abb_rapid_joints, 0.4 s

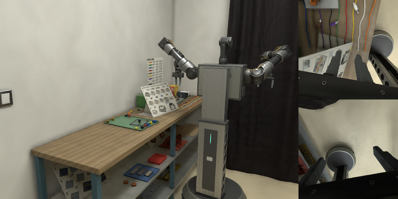R joints 123 28 -123 90 -74 29 148, 570 -273 255, 0 0 -100, 0 -100 0, 110. L joints 6 132 -18 134 -53 23 -53, 289 504 250, 0 0 -100, -11 -99 0, 32. Torso joints 761. Base. Camera -1984 -543 612, 84 51 -20, 52 -85 0
T_ROB_R: MoveAbsJ [123.5,27.5,-123.1,90.2,-73.8,29.3,148.2], vmax, fine, tool0;
T_ROB_R: g_MoveTo 110.0;
T_ROB_L: MoveAbsJ [6.1,132.4,-17.6,134.1,-52.8,23.5,-53.1], vmax, fine, tool0;
T_ROB_L: g_MoveTo 31.5;
Set_torso [760.9];
Set_base [0.0,0.0,0.0];

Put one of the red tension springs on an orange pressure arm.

T_ROB_R: MoveAbsJ [123.4,27.6,-123.1,90.2,-73.7,29.2,148.2], vmax, fine, tool0;
T_ROB_L: MoveAbsJ [6.5,132.6,-17.7,134.5,-52.9,23.5,-53.0], vmax, fine, tool0;
Set_base [-90.4,-9.8,12.9];
